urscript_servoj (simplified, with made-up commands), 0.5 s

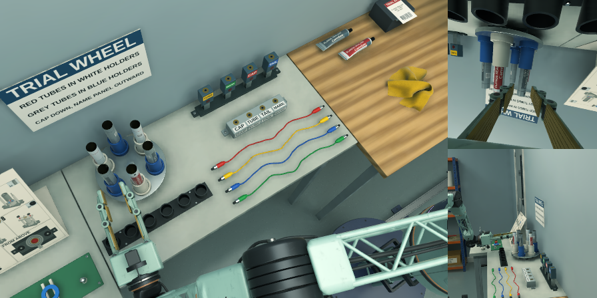R joints -71 83 67 78 -90 150, 663 824 1051, 98 -15 11, 15 99 -1, 50. Torso joints 332. Base. Camera 263 751 2099, 31 -24 -92, -53 -85 4
servoj([-1.2404, 1.4423, 1.1746, 1.3609, -1.5755, 2.6206])
rq_move(182)
set_torso([0.332])
set_base([0.000, 0.000, 0.0000])

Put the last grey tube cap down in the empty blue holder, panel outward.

servoj([-1.3132, 1.3014, 1.2968, 1.4331, -1.6121, 2.6007])
rq_move(176)
